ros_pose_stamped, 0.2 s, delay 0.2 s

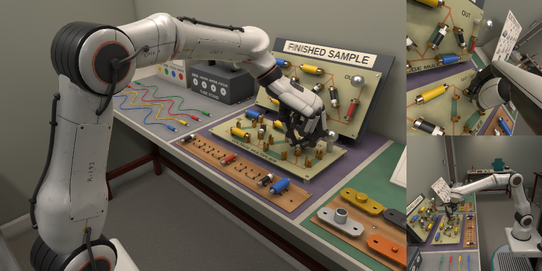R 674 -14 31, 0 -1 -100, 55 -84 1, 7, tips 20 56 176, 33 84 178, 9 84 176, -15 61 79, -31 59 72. Base. Camera 29 -460 483, 51 71 -49, 79 -61 -5
pose: {position: {x: 0.6738, y: -0.0138, z: 0.0312}, orientation: {x: 0.958, y: 0.287, z: -0.001, w: 0.006}}
gripper: {position: 0.0066}
thumb: {thumb_x: 0.0203, thumb_y: 0.0561, thumb_z: 0.1761}
index: {index_x: 0.0335, index_y: 0.0842, index_z: 0.1779}
middle: {middle_x: 0.0087, middle_y: 0.0838, middle_z: 0.1760}
ring: {ring_x: -0.0147, ring_y: 0.0608, ring_z: 0.0792}
little: {little_x: -0.0312, little_y: 0.0591, little_z: 0.0719}
base: {forward: 0.0000, left: 0.0000, turn_left: 0.000}

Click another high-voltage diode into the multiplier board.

pose: {position: {x: 0.6702, y: -0.0093, z: 0.0415}, orientation: {x: 0.960, y: 0.278, z: 0.000, w: 0.004}}
gripper: {position: 0.0110}
thumb: {thumb_x: 0.0202, thumb_y: 0.0531, thumb_z: 0.1762}
index: {index_x: 0.0337, index_y: 0.0864, index_z: 0.1781}
middle: {middle_x: 0.0088, middle_y: 0.0859, middle_z: 0.1761}
ring: {ring_x: -0.0150, ring_y: 0.0610, ring_z: 0.0786}
little: {little_x: -0.0312, little_y: 0.0591, little_z: 0.0729}
